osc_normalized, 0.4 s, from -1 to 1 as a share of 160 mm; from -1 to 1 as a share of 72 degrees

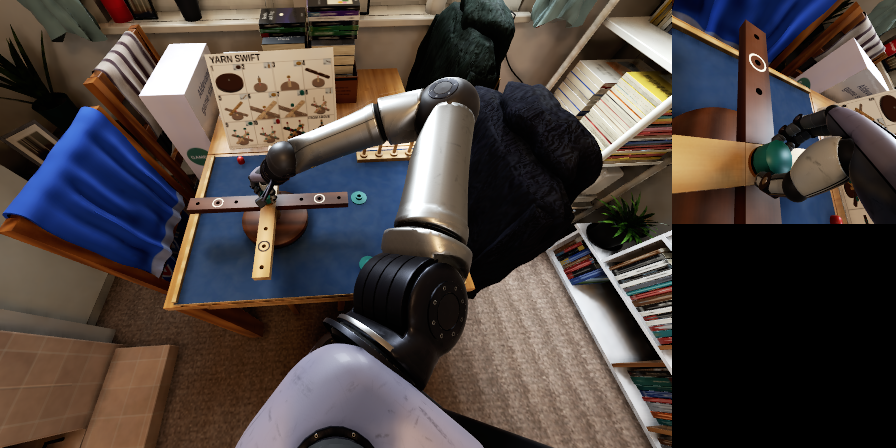R 490 -256 136, 0 0 -100, 100 3 0, 30, tips 12 17 105, 20 60 105, 5 60 106, -8 34 55. Base. Head -52 59. Camera 92 -55 665, 32 -40 -86, -78 -62 0

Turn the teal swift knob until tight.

[0.003, -0.001, -0.003, -0.001, 0.000, -0.381, 0.68, 0.003, 0.043, -0.011, 0.002, -0.019, -0.004, 0.000, -0.011, -0.009, 0.000, 0.002, -0.007, 0.000, 0.000, 0.000, 0.000, 0.000]
